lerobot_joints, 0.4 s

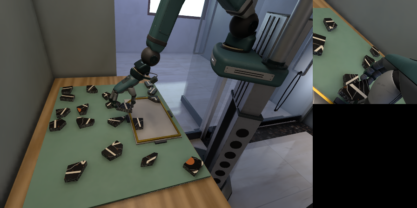R joints -35 50 113 -18 4, 489 319 96, -4 2 -100, 85 52 -2, 48, tips 16 14 124, 22 76 125, 4 78 126. Torso joints 808. Base. Camera 261 866 515, 13 -82 -56, -97 -23 11
{"j1.pos": -34.8, "j2.pos": 49.7, "j3.pos": 112.9, "j4.pos": -18.2, "j5.pos": 4.1, "grip.pos": 50, "thumb_x.pos": 16.5, "thumb_y.pos": 14.5, "thumb_z.pos": 124.4, "index_x.pos": 22.0, "index_y.pos": 76.4, "index_z.pos": 125.5, "middle_x.pos": 3.9, "middle_y.pos": 77.9, "middle_z.pos": 125.5, "t1.pos": 808.3, "forward.pos": 0.0, "left.pos": 0.0, "turn_left.pos": 0.0}

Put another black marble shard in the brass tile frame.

{"j1.pos": -30.5, "j2.pos": 45.3, "j3.pos": 129.8, "j4.pos": -29.3, "j5.pos": 0.6, "grip.pos": 34, "thumb_x.pos": 15.5, "thumb_y.pos": 24.5, "thumb_z.pos": 123.4, "index_x.pos": 20.5, "index_y.pos": 71.1, "index_z.pos": 124.1, "middle_x.pos": 4.6, "middle_y.pos": 72.4, "middle_z.pos": 124.5, "t1.pos": 808.3, "forward.pos": 0.0, "left.pos": 0.0, "turn_left.pos": 0.0}
